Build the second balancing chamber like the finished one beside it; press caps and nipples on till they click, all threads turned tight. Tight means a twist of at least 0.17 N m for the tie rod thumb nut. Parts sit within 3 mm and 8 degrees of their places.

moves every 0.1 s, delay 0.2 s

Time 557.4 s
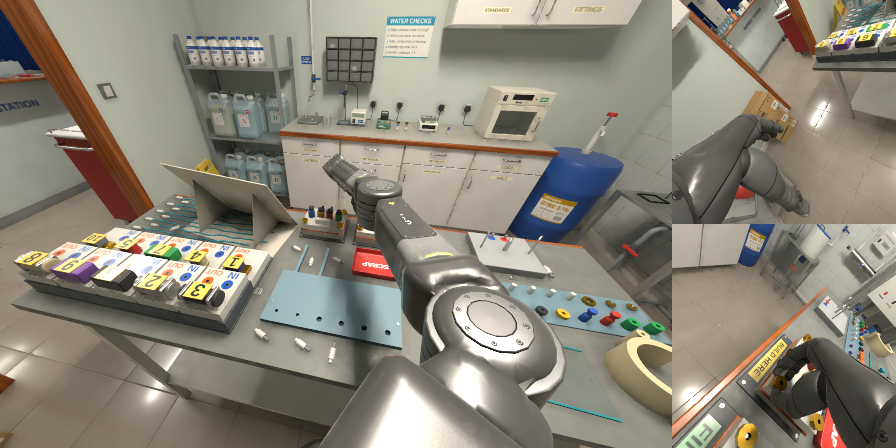C538 R528629429501600500600499504021t517530624i527564626m504568626r491541558l478540553e524569353 L363540176500600500574500433096t515512623i521394624m504394625r487393622l472396602e420543119 E452538

Ri499500500m501500500r500500502l500500503
R501500500r500500502
Rl500500502
R501500500r500500502
Ri500499500
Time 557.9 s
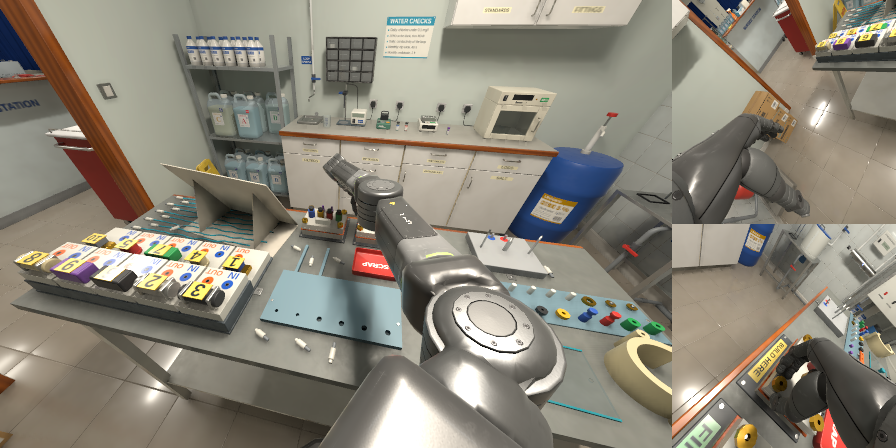C538 R528629429501600500600499504029t515525624i524569625m506569625r490540563l479539558e524569353 L363540176500600500574500433096t515512623i521394624m504394625r487393622l472396602e420543119 E452538

hold
Rr500501501
hold
R500491500m501500500
R500479500
R500465500
R500457500
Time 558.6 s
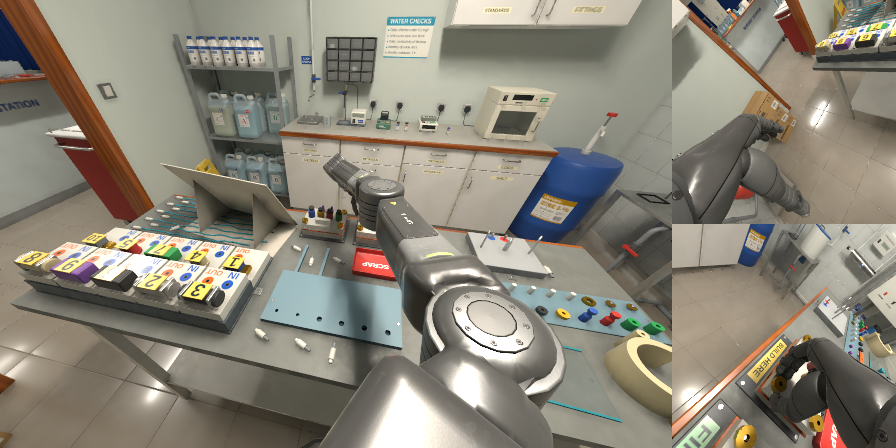C538 R528628429501600500600499504028t515525624i524568625m506568625r491540566l479539559e526569353 L363540176500600500574500433096t515512623i521394624m504394625r487393622l472396602e420543119 E452538

R500459500m499500500
R500467500500499500500
R500481500500491500500
R500492501500480500500
R501499500499472500500
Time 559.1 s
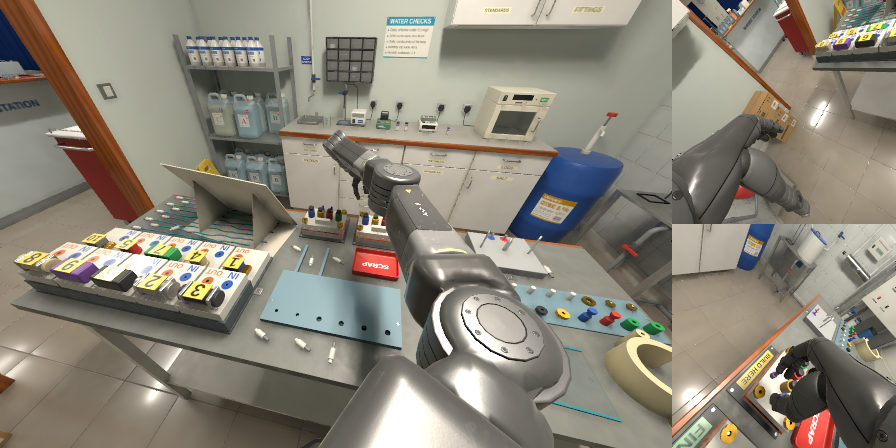C538 R528609429501600500600499504028t515525624i524568625m506568625r491540566l479539559e531560354 L363540176500600500574500433096t515512623i521394624m504394625r487393622l472396602e420543119 E452538

R501500500499468500500e545499494
R500500500500460501500
R499500500500450501500
R499500499499445501500
R499499500499443500500
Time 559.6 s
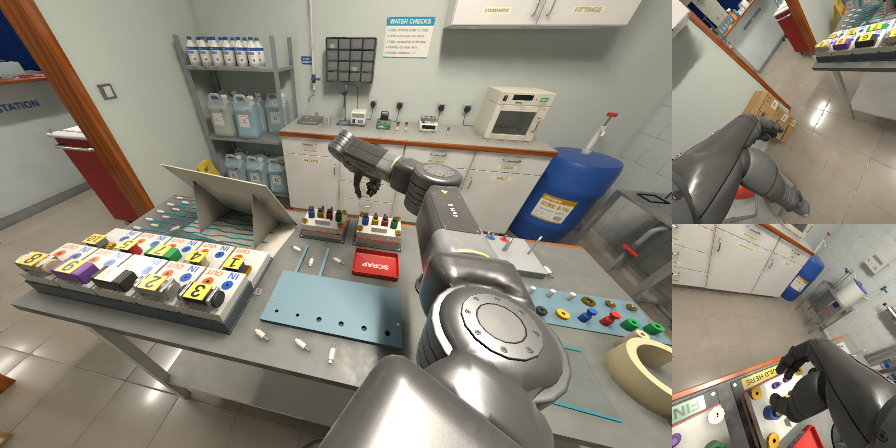C538 R528607429501600500585500553028t515525624i524568625m506568625r491540566l479539559e553560352 L363540176500600500574500433096t515512623i521394624m504394625r487393622l472396602e420544118 E452538

R499499500500444501500
R499499501500446501500
R499499501500450501500
R499499502501455501500
R500500502500458501500
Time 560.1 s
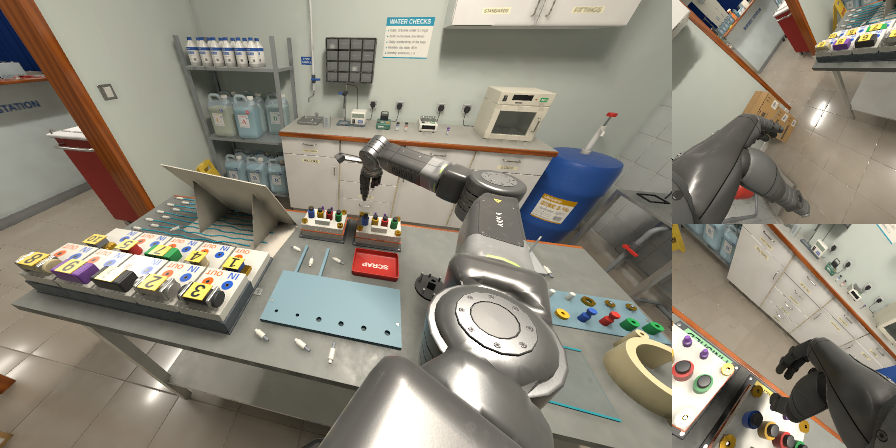C538 R528608429501600499502501600028t515525624i524568625m506568625r491540566l479539559e575559343 L363540176500600500574500433096t515512623i521394624m504394625r487393622l472396602e420544119 E452538

R499500502500459501500
R499500501500458501500
R499500500500462500500e481502512
R497499497500471500500
R496498493500481500500
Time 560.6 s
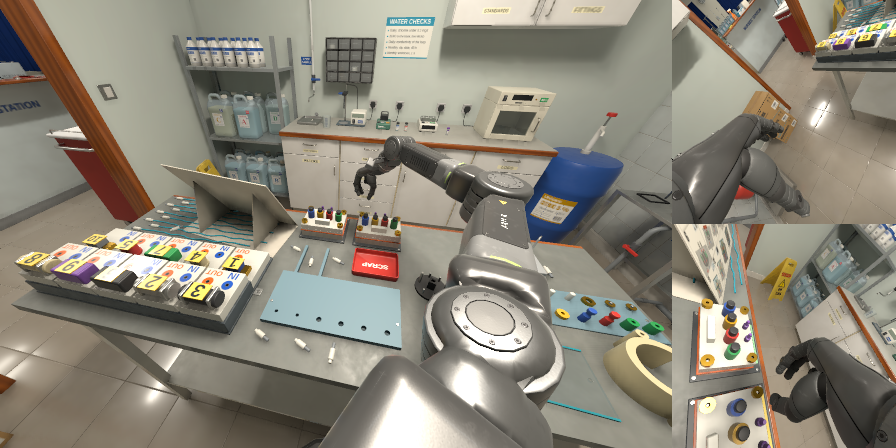C538 R528608429501600499431501573028t515525624i524568625m506568625r491540566l479539559e575560343 L363540176500600500574500433096t515512623i521394624m504394625r487393622l472396602e420544119 E452538

R497499488500484500500
R497500485500483500500
R497500485500482500500
R497499486500481500500
R496499486500481500500
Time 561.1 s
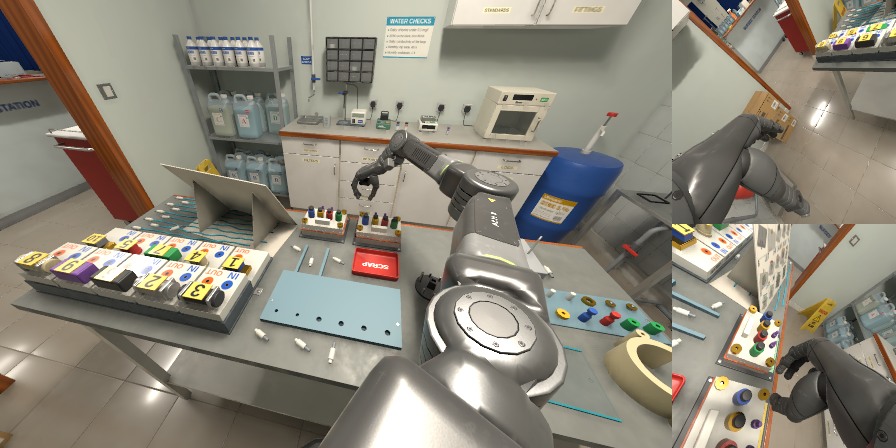C538 R527607425500600500408500540028t515525624i524568625m506568625r491540566l479539559e572560345 L363540176500600500574500433096t515512623i521394624m504394625r487393622l472396602e420543119 E452538

R496500486499481500500
R497500486499481500500
R497499485499481500500
R497500485500482500500
R496500486500482500500e496496502
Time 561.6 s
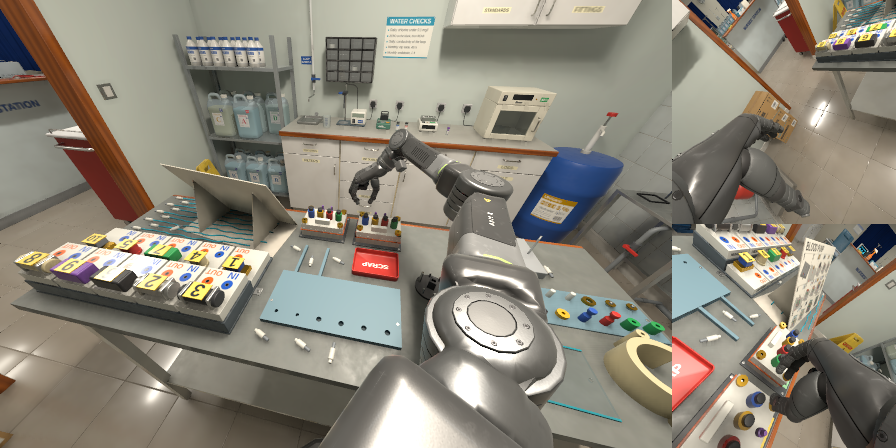C538 R526607417500600500400500506028t515525624i524568625m506568625r491540566l479539559e570561346 L363540176500600500574500433096t515512623i521394624m504394625r487393622l472396602e420543119 E452538

R496500486500482500500e495496503
R497499487499483500500e494499502
R498500490499487499500
R498499493500491499500
R498499497500495500500
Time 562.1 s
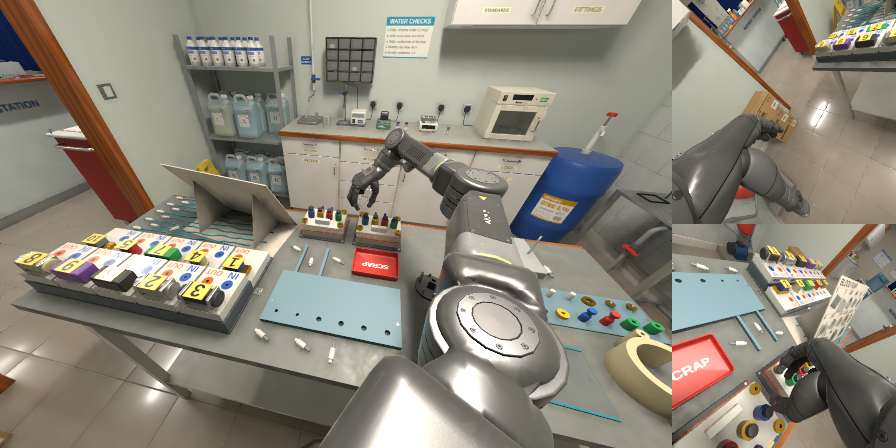C538 R524607410500600500403500474028t515525624i524568625m506568625r491540566l479539559e568560347 L363540176500600500574500433096t515512623i521394624m504394625r487393622l472396602e420543119 E452538

hold
hold
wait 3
R498500500
hold
hold
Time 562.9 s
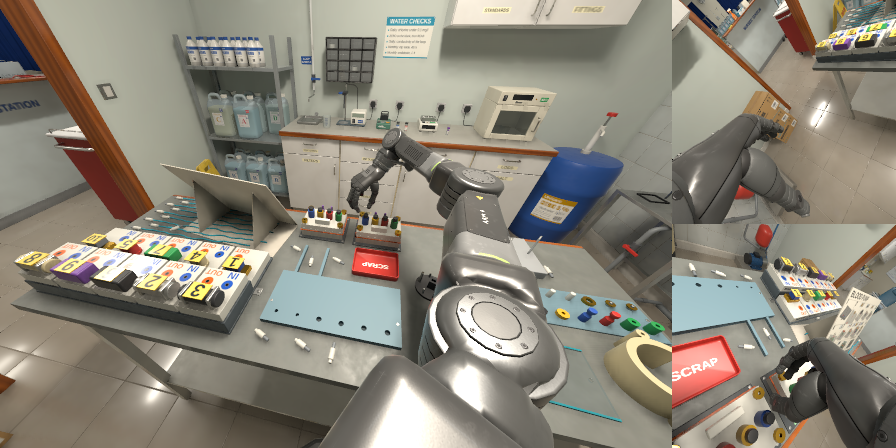C538 R524607408500600500406500465028t515525624i524568625m506568625r491540566l479539559e567560347 L363540176500600500574500433096t515512623i521394624m504394625r487393622l472396602e420543119 E452538

hold
R499503500e499508500 L499503500e500503500
R499510501e498523501 L498510501e500509501
R499519500e497537501 L498518501e500517501
R499523500e496540501 L498523501e501520501
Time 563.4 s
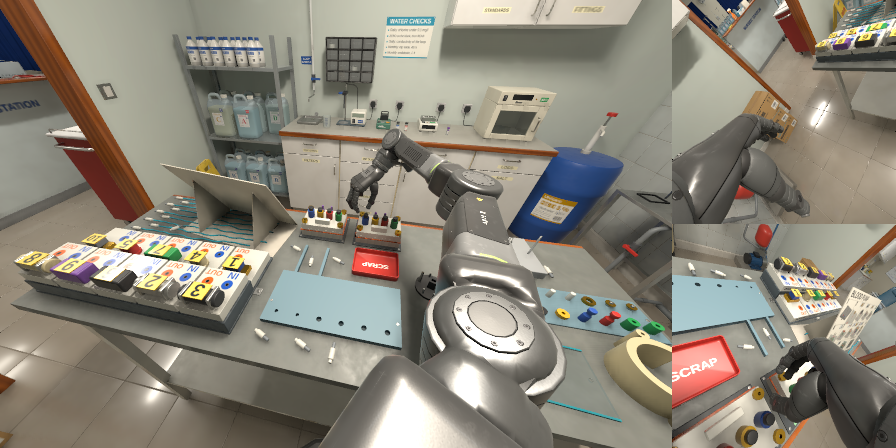C538 R524608408500600500406500465028t515525624i524568625m506568625r491540566l479539559e567561347 L363541176500600500574500433096t515512623i521394624m504394625r487393622l472396602e420544119 E452538

R499520501e496536501 L499521501e503518500
R499514501e495534502 L500516500e500518502
R500505500e495526501 Le498512502
Re496513501
L499499500
